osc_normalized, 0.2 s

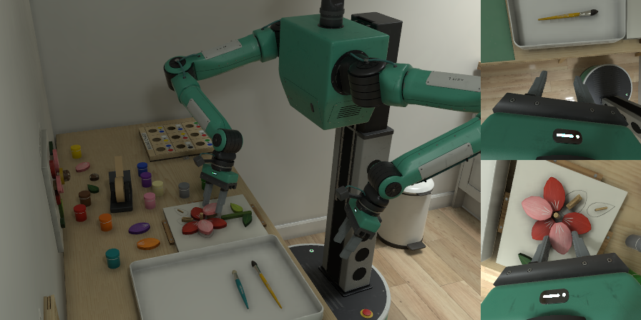R 496 114 54, 31 15 -94, 43 -90 0, 45. L 295 513 123, 39 -14 -91, -34 -94 0, 56. Base. Camera 957 1387 936, -35 -81 -47, -92 40 1

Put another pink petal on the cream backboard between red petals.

[0.004, 0.004, -0.034, 0.000, 0.000, 0.000, 0.36, 0.000, 0.000, 0.000, 0.000, 0.000, 0.000, -0.01, 0.000, 0.000, 0.000]
